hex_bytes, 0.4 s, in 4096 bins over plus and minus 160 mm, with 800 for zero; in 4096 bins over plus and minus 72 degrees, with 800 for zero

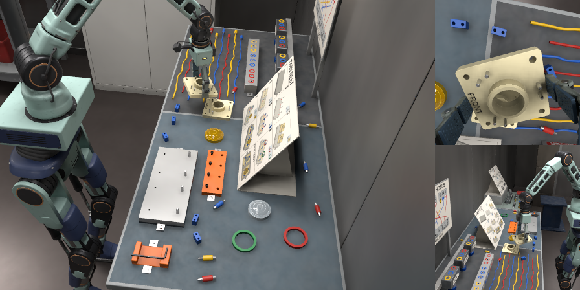R -25 887 1228, 1 100 6, -33 -5 94, 109. Base. Camera 1001, 3 70 71, 100 -4 0

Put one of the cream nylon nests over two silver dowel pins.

A1B4257BC87D810BA3529800800800
